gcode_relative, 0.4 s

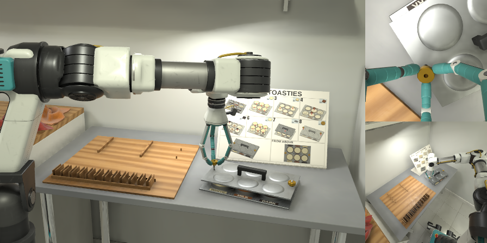R 431 -562 827, 0 0 -100, -100 -6 0, 21, tips 0 -17 198, 14 8 198, -14 8 199. Base. Camera -870 -398 1421, 95 -4 -32, -3 -100 1

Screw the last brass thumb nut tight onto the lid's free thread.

G91 G1 X-0.2 Y0.7 Z-6.6 A0.0 B0.0 C0.0 S5.6
